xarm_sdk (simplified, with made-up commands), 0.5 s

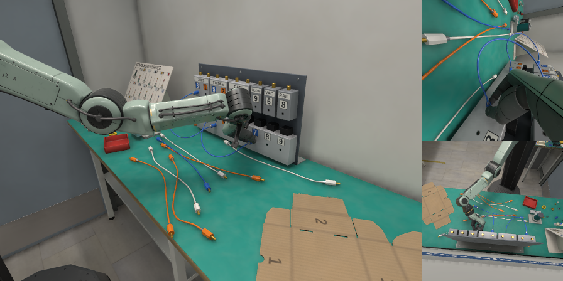R 853 84 820, 71 25 -66, -46 87 -17, 0, tips 19 43 148, 22 69 150, 9 54 75, -13 51 68. Base. Camera 547 -689 1194, 19 89 -41, 97 -23 -5
arm.set_servo_cartesian([853.5, 84.2, 819.7, -165.7, 47.4, -141.4])
arm.set_gripper_position(0)
arm.move_thumb(19.3, 42.9, 148.2)
arm.move_index(21.5, 69.1, 149.8)
arm.move_middle(8.6, 54.1, 75.5)
arm.move_ring(-13.3, 51.1, 67.6)
base.move(0.0, 0.0, 0.0)

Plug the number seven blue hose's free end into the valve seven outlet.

arm.set_servo_cartesian([867.2, 90.7, 820.3, -165.4, 47.6, -141.3])
arm.move_thumb(24.1, 75.7, 133.9)
arm.move_index(27.5, 37.1, 133.8)
arm.move_middle(8.6, 54.1, 75.4)
arm.move_ring(-13.4, 51.1, 67.8)
